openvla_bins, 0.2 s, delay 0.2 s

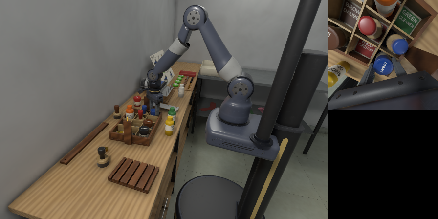R -59 10 1081, -4 89 45, -58 -39 71, 50. Base. Camera 564, 5 -89 -45

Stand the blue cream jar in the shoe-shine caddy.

128 128 128 128 128 128 139 128 128 128
